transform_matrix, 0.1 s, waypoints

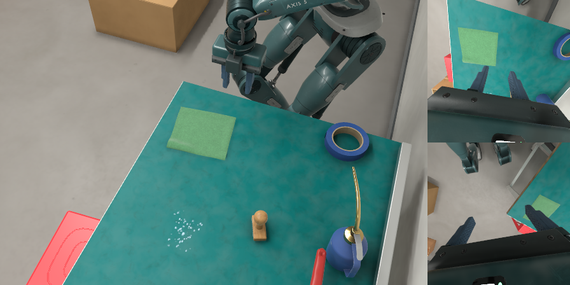R 348 53 267, 0 0 -100, 0 100 0, 110. L 449 330 210, 1 0 -100, -71 70 0, 44. Camera 809 1017 1014, -24 -55 -80, -92 40 0
right matrix: -1.000 0.000 0.001 0.348 0.000 1.000 0.000 0.053 -0.001 0.000 -1.000 0.267; gripper: 0.110
left matrix: -0.702 -0.712 0.005 0.449 -0.712 0.702 0.000 0.330 -0.003 -0.004 -1.000 0.210; gripper: 0.044

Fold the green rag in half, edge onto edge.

right matrix: -1.000 0.000 0.000 0.348 0.000 1.000 0.001 0.053 0.000 0.001 -1.000 0.267
left matrix: -0.609 -0.793 0.009 0.463 -0.793 0.609 -0.003 0.317 -0.003 -0.009 -1.000 0.208
